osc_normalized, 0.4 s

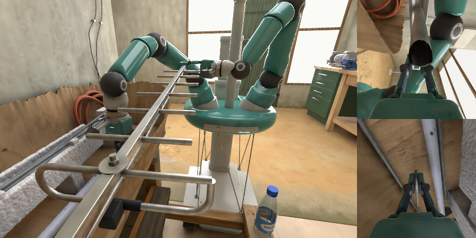R 588 -394 798, 3 -1 -100, -25 -97 0, 6. L 285 -233 1054, -22 -97 2, 6 0 100, 18. Camera 1027 -123 1117, -91 -16 -37, -17 98 -1

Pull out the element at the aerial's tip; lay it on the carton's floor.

[-0.005, -0.003, -0.197, 0.000, 0.000, 0.000, 1.00, 0.000, 0.000, 0.000, 0.000, 0.000, 0.000, 0.99]
